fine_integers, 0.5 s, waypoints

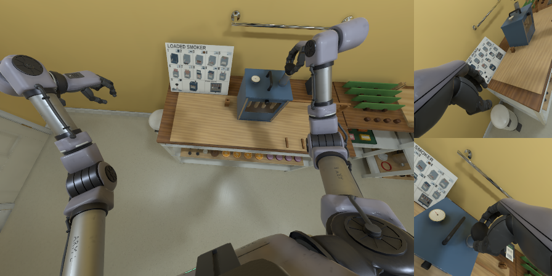R 572 -539 387, 2 0 -100, 94 -35 2, 42, tips 15 18 124, 23 75 125, 5 75 125, -12 43 56, -28 40 51. L 682 240 378, 6 -8 -100, -53 84 -10, 28, tips 15 -25 125, 22 -69 126, 5 -68 125, -11 -41 66, -27 -38 59. Base. Camera 213 -19 838, 34 -12 -93, -33 -94 0
57210,-53872,38727,25731,17841,247,4180,1466,1839,12423,2305,7540,12519,500,7498,12495,-1181,4315,5551,-2773,4009,5092,68193,23956,37836,-8571,29802,-1398,2832,1532,-2503,12462,2239,-6853,12567,500,-6816,12474,-1136,-4062,6562,-2706,-3767,5936,0,0,0

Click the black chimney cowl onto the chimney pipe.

58058,-56565,38455,26121,17076,132,2732,1759,4733,11703,2209,6081,12224,500,6048,12085,-1161,4236,5624,-2752,4016,5085,68185,23934,37822,-8569,29810,-1395,2789,1543,-2510,12463,2213,-6850,12568,500,-6821,12471,-1156,-4055,6511,-2735,-3781,5917,9,0,0
